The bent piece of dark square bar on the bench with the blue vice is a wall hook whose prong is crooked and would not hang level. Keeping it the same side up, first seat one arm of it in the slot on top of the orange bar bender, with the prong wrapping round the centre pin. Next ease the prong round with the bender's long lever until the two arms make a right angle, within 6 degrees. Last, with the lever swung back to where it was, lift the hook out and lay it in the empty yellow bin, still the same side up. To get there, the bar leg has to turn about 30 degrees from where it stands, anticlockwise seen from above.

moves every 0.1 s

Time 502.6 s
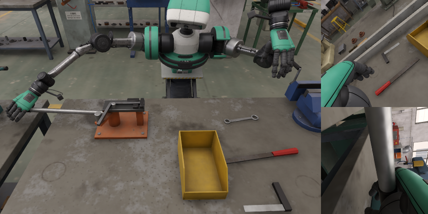C539 R329665431431571483504480402020t515529624i521565625m504565625r488565622l473568609e420605511 L604595426500600500499500600096t515512623i521394624m504394625r487393622l472396602e635614490

hold
hold
Rt502504500
hold
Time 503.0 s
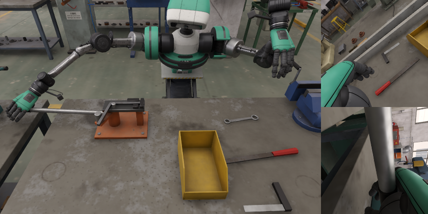C539 R329665431431571483504480402020t515530624i521565625m504565625r488565622l473568609e420604511 L604595426500600500499500600096t515512623i521394624m504394625r487393622l472396602e635614490

hold
R507501488
hold
R506500488
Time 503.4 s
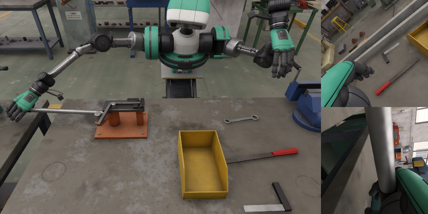C539 R329665431431571483504480402021t515529624i521565625m504565625r488565622l473568609e420604511 L604595426500600500499500600096t515512623i521394624m504394625r487393622l472396602e635614490

Rt502505500
hold
hold
hold
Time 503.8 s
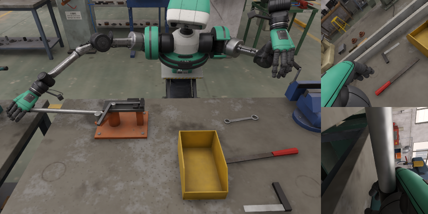C539 R329665431431570483504480402022t515528625i521565625m504565625r488565622l473568609e420605512 L604595426500600500499500600096t515512623i521394624m504394625r487393622l472396602e635614490

R506501488
Rt502507499
R506501488
hold
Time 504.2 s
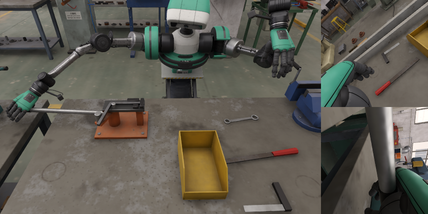C539 R329665431431570483504480402021t515528624i521565625m504565625r488565622l473568609e420605512 L604595426500600500499500600096t515512623i521394624m504394625r487393622l472396602e635614490

hold
hold
hold
hold
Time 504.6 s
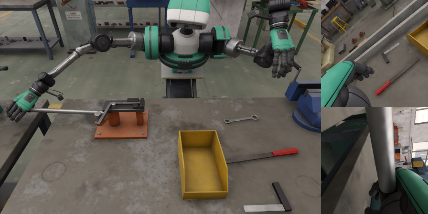C539 R329665431431570483504480402021t515529624i521565625m504565625r488565622l473568609e420605512 L604595426500600500499500600096t515512623i521394624m504394625r487393622l472396602e635614490

Rt502506500
hold
hold
hold
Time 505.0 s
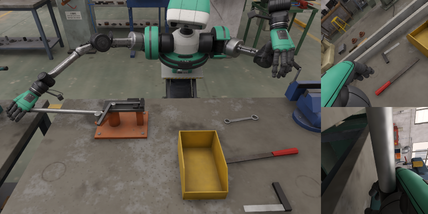C539 R329665431431570483504480402022t515528625i521565625m504565625r488565622l473568609e420605512 L604595426500600500499500600096t515512623i521394624m504394625r487393622l472396602e635614490

hold
Rt503507499
hold
hold
